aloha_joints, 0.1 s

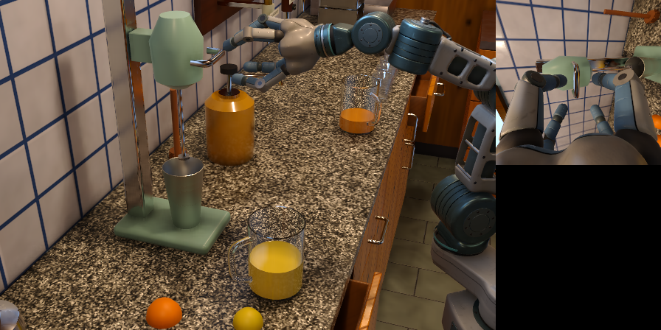R joints 79 -72 -15 90 33 29 -144, 507 -380 451, 77 -57 -27, 27 68 -68, 69, tips 0 -40 158, 45 0 158, 0 47 158, -43 0 158. Torso joints 540. Camera 826 715 834, -25 -84 -48, -96 29 -1
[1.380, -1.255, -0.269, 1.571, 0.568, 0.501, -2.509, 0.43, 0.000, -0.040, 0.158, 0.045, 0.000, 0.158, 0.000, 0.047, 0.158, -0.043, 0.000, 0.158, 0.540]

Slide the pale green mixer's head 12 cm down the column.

[1.381, -1.251, -0.268, 1.565, 0.559, 0.499, -2.502, 0.33, 0.000, -0.034, 0.157, 0.039, 0.000, 0.157, 0.000, 0.034, 0.157, -0.037, 0.000, 0.157, 0.540]
